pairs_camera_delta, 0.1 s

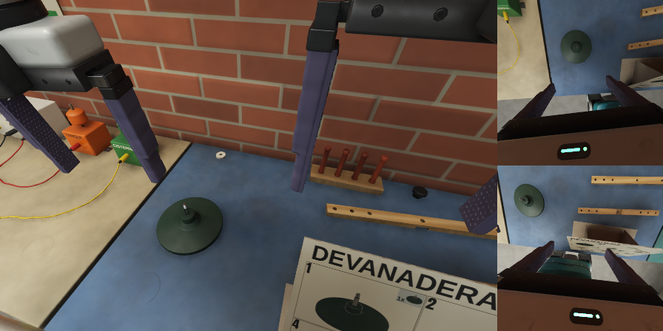R 114 22 188, 0 73 68, 95 21 -22, 128. L -187 0 300, 7 71 70, 98 8 -19, 128. Base. Head 18 43. Camera 515, 0 -74 -68

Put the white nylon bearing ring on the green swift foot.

R: position x=+0 y=+0 z=+0 rotation rx=+0.0 ry=+0.1 rz=+0.0 | L: position x=-17 y=-17 z=+14 rotation rx=+1.5 ry=-1.7 rz=-6.3 | base forward=+0 left=+0 turn_left=+0.0
